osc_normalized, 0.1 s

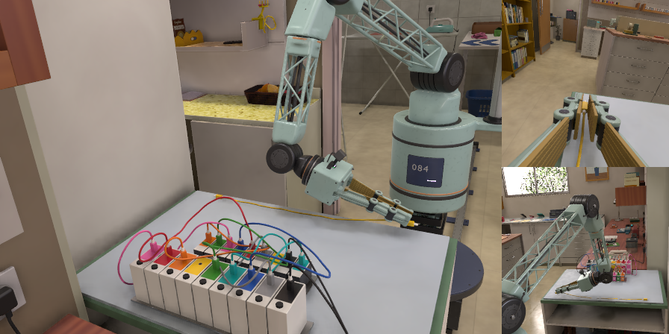R 704 17 60, 1 94 -35, 100 -1 1, 10. Base. Camera 1692 170 597, -80 -47 -38, -48 87 -7

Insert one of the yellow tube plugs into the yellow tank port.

[0.005, -0.006, 0.123, -0.037, -0.037, 0.041, 1.00, 0.000, 0.000, 0.000]
